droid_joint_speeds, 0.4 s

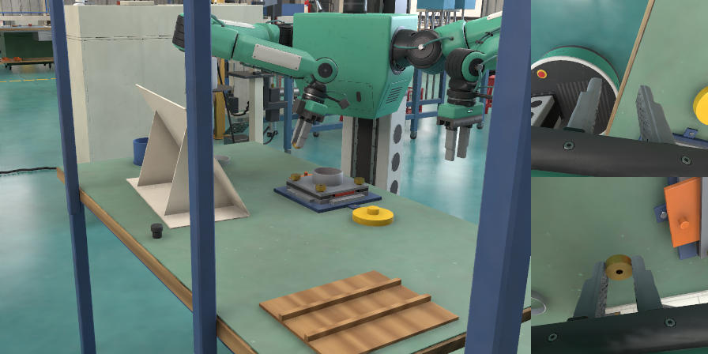R joints 98 6 -104 132 -100 94 -20, 339 -7 886, 29 -19 -94, 55 84 0, 24. L joints 16 111 -28 136 98 -68 -71, 341 437 919, -1 -2 -100, 96 -29 0, 35. Torso joints 570. Base. Camera 1730 880 1262, -78 -56 -28, -58 81 1

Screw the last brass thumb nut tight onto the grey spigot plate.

[0.03, -0.30, 0.01, -0.27, -0.31, -0.37, -1.36, 1.00, 0.00, 0.00, 0.00, 0.00, 0.00, 0.00, 0.00, 0.68, 0.000, 0.000, 0.000, 0.000]
